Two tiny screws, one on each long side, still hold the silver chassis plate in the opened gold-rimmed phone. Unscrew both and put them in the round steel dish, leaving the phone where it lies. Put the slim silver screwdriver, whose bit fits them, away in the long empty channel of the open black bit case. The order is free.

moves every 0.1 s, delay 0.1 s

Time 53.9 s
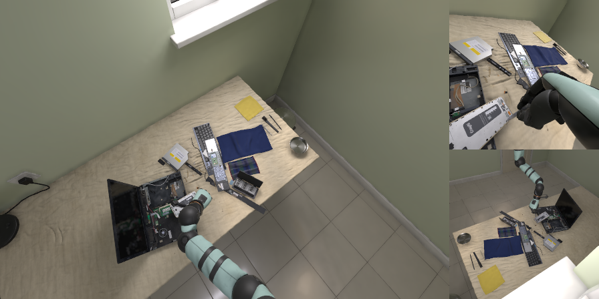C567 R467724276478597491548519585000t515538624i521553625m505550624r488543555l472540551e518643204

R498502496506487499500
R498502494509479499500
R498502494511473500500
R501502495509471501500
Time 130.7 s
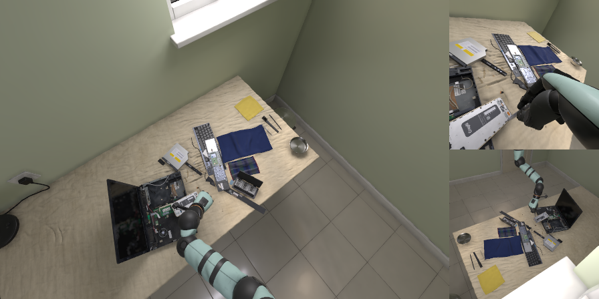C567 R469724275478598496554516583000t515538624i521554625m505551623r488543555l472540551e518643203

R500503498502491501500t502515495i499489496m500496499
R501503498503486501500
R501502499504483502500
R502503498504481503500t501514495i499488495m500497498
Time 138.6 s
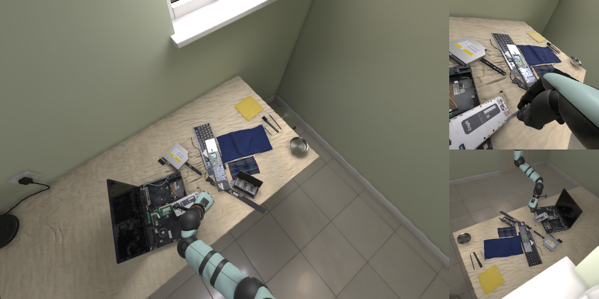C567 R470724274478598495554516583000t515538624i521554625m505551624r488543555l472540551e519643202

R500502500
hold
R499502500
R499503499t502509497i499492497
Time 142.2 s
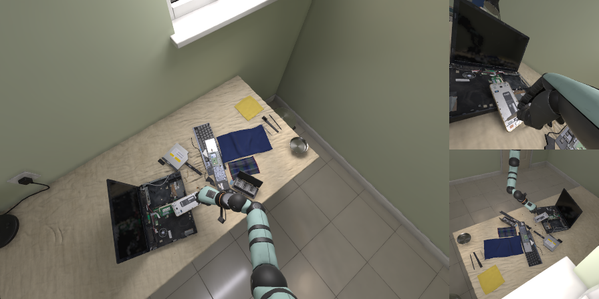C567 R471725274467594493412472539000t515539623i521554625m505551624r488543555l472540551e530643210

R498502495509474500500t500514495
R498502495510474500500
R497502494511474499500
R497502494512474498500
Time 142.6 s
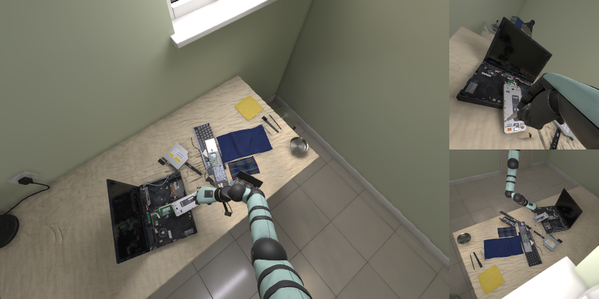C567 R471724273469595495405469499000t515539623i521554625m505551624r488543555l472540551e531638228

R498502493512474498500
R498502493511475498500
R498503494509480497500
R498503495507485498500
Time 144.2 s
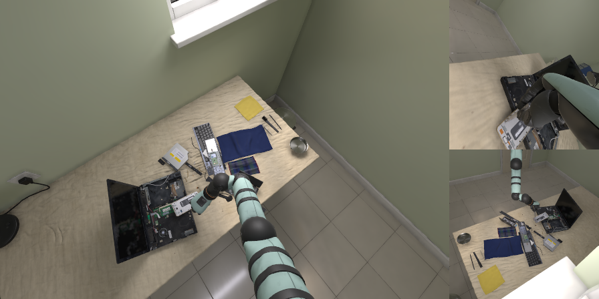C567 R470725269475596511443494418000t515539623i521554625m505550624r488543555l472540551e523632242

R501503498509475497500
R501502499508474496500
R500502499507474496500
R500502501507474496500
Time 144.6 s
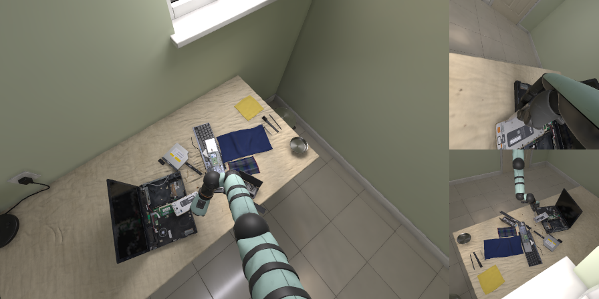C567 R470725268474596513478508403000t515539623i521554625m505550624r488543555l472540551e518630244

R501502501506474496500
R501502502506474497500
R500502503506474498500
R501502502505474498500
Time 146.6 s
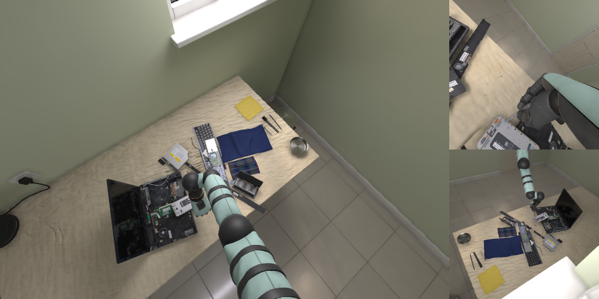C567 R472724270471595508553523419000t515538624i521554625m505551624r488543555l472540551e508628243

R500496500
R500496500
R500497500
R500497500
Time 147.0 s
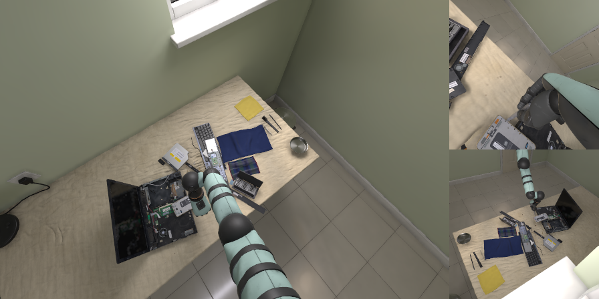C567 R472722270471595508553523419000t515538624i521554625m505552624r488543555l472540551e508628244

R500497500
R500497500
R500497500500502500500
R497496502498512501500
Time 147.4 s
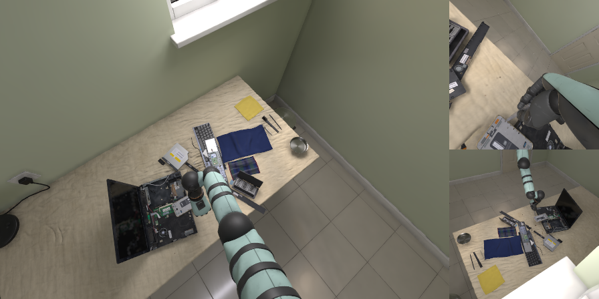C567 R472721270471595508553523418000t515538624i521554625m505552624r488543555l472540551e508627245

R493497504495524501500
R492498504492536502500t501510497
R493499502490545504500
R496500500488548505500t501512496i499490496m500497499
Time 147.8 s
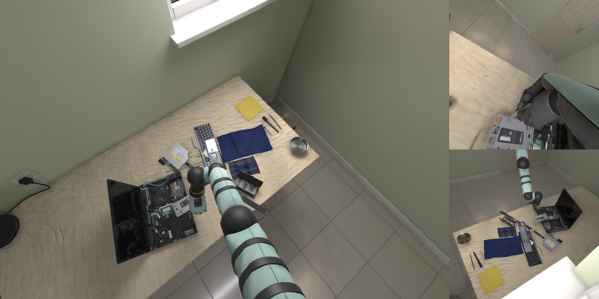C567 R469720271473596512522518404000t515538624i521554625m505552624r488543555l472540551e510625249

R498500500487549506500t502514495i499489496m500496499
R498499502485549506500t502515494m500496498
R498499503482548505500m500496498
R500499506480547505500i499488495
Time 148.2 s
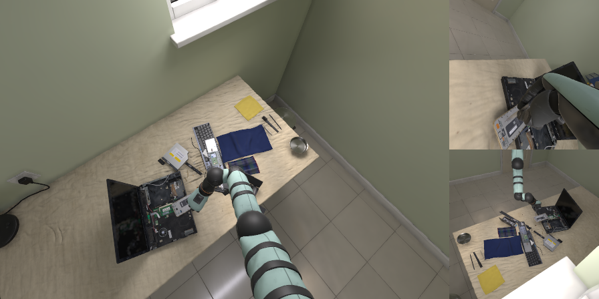C567 R467720272476596510442494418000t515539624i521554625m505551624r488543555l472540551e520629246

R504499505479547505500
R505500506478548505500
R505501505478548504500
R506502504479548503500
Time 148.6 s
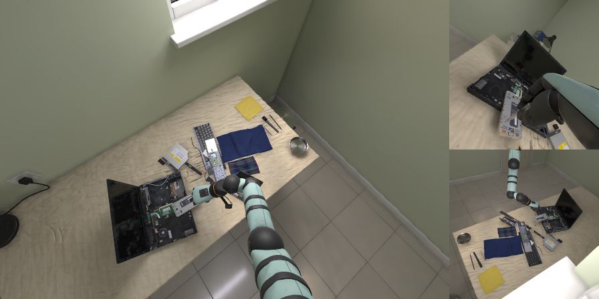C567 R469719274472596496406472482000t515539623i521554625m505551624r488543555l472540551e528635235

R506502500481548501500
R503501498485545498500
R500500497488541496500
R499499498491538495500
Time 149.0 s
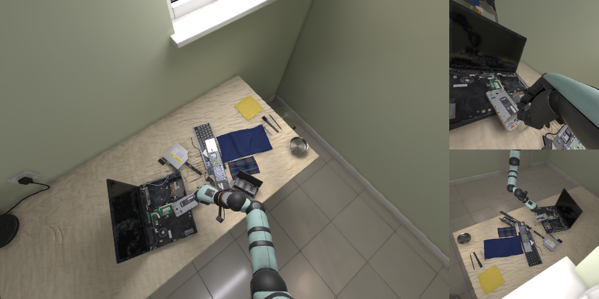C567 R470720274468594491419478554000t515539623i521554625m505551624r488543555l472540551e530643207

R499499498493534494500
R498498498494530495500
R499498500494529495500
R499499500493531495500
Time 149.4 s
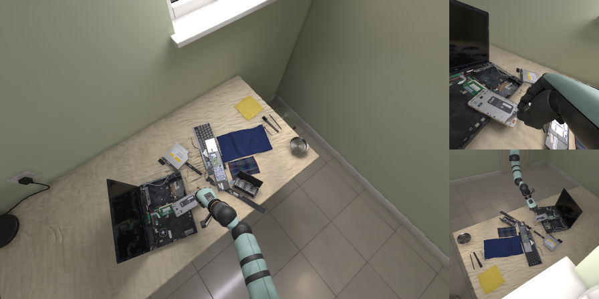C567 R470720274472596494453492588000t515539623i521554625m505551624r488543555l472540551e532644188

R499499500493532496500
R499499500493531496500t501513495
R500500499493532495500
R499500500492534496500
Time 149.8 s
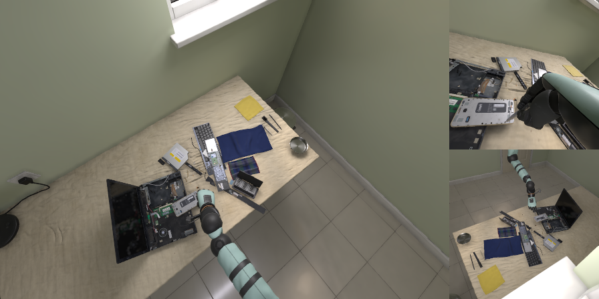C567 R470719275475597496499504600000t515539623i521554625m505551624r488543555l472540551e536643189

R499500499492534496500
R499500499492531496500
R498500498492526497500
R500502499495516497500
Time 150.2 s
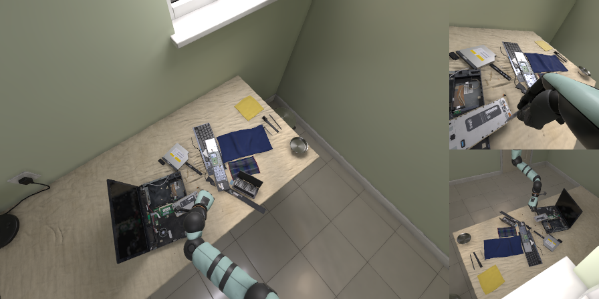C567 R470720275477597496546514588000t515539623i521554625m505551624r488543555l472540551e525644199

R500503499
R501503499499501499500t501511496i499490495m500497498
Rt501508497i499491496m500498499
hold
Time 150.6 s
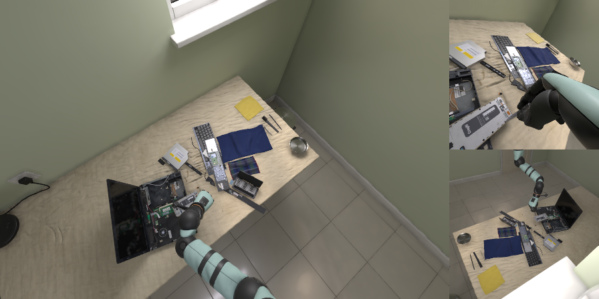C567 R470721275478597495554516583000t515538623i521553625m505551624r488543555l472540551e519643202

hold
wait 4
R500499499
hold
hold
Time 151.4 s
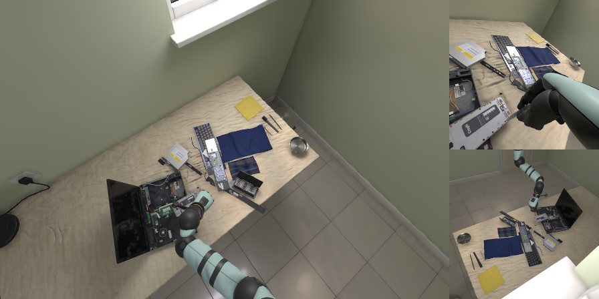C567 R470720274478597495554516583000t515538623i521553625m505551624r488543555l472540551e519643202

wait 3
R500501500
R500501501
hold
hold
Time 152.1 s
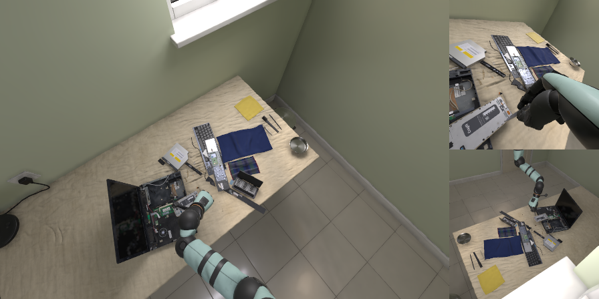C567 R470721274478597495554516583000t515538623i521553625m505551624r488543555l472540551e519643202

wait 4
R500501500
hold
R500502500
R500502500
R500502500
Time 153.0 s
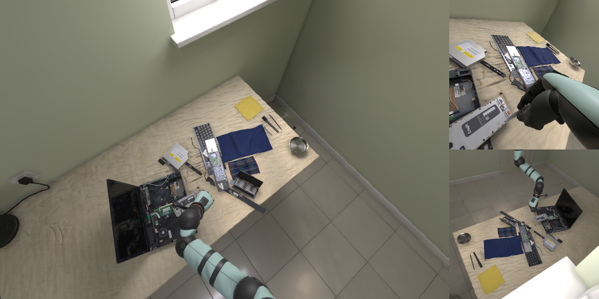C567 R470721274478597495554516583000t515538623i521553625m505551624r488543555l472540551e519643202

R500503500
R500504500
R500503500
R500503500
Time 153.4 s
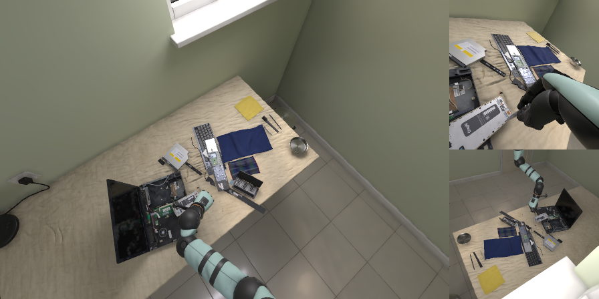C567 R470723274478597495554516583000t515538623i521553625m505551624r488543555l472540551e519643202

R500503500
R500502500
hold
hold
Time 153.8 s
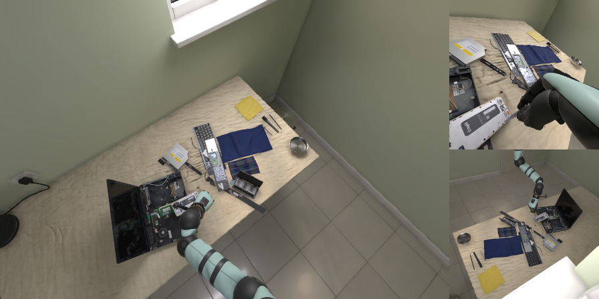C567 R470724274478598495554516583000t515538623i521553625m505551624r488543555l472540551e519643202

hold
hold
hold
hold
R500501500
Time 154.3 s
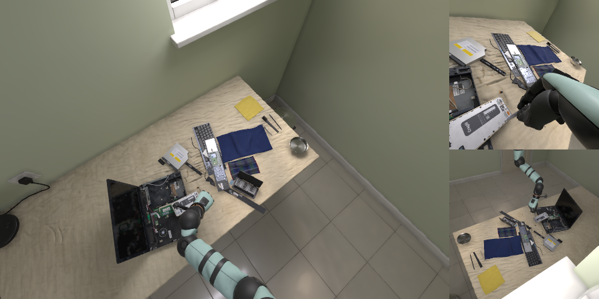C567 R470724274478597495554516583000t515538623i521553625m505551624r488543555l472540551e519643202

hold
R501502500
hold
R500502499
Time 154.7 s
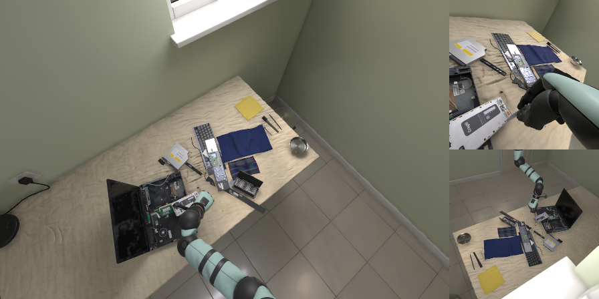C567 R470724274478597495554516583000t515538623i521553625m505551624r488543555l472540551e519643202

R500503499t502511497m500497499
R500503499t502513495i499490496
R500503498500499500500t502515495m500496498
R500502498501495500500i499489496
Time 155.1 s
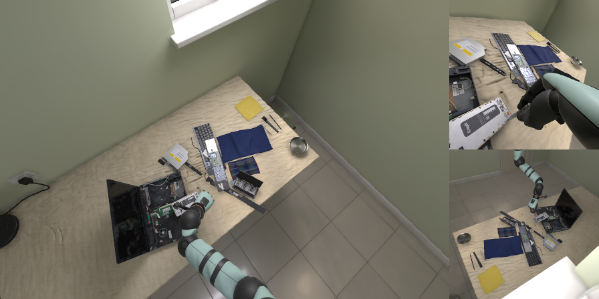C567 R470724275478597495554516583000t515538624i521553625m505551624r488543555l472540551e519643202

R501503498502491501500
R502503499503487502500
R502503499504483503500
R501503498505481503500
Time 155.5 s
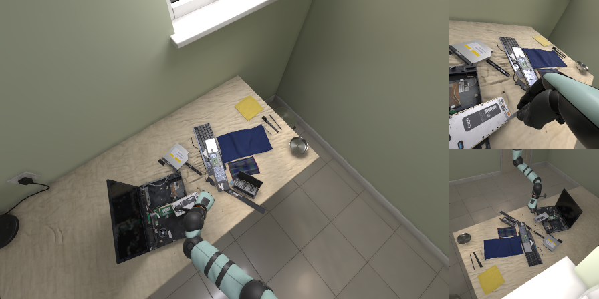C567 R470724275477597496543514589000t515539624i521553625m505551624r488543555l472540551e524644200

R501503497505481503500
R501503498504481502500
R501503498504481502500
R500502498504484502500
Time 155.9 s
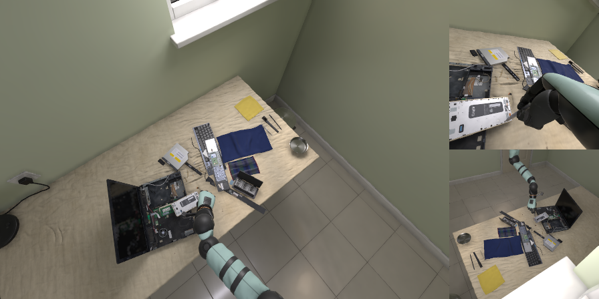C567 R470724275475597496516509598000t515538624i521553625m505551624r488543555l472540551e532644194

R501503498503488502500
R500503498502494501500
R500502498501498500500
hold
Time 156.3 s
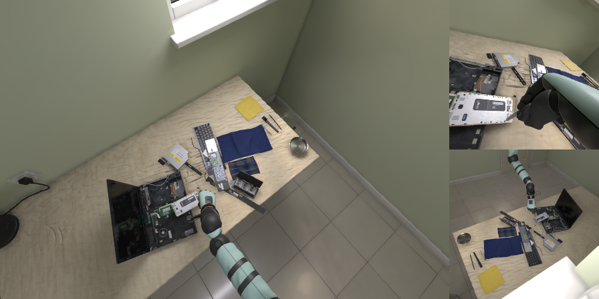C567 R471724274474596496499504600000t515538624i521553625m505551624r488543555l472540551e535644190

Rt502512496i499490496m500497499
R500502499t502514495i499489495
Rm500496498
hold
hold
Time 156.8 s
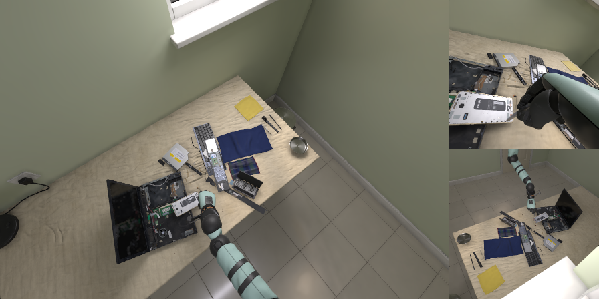C567 R470725274474596496498504600000t515538624i521553625m505551624r488543555l472540551e535644190

R499500500
R498499500
R498498500t501512496i499490496m500498499
R499497500t501509497i499492497m500499499
R500497500
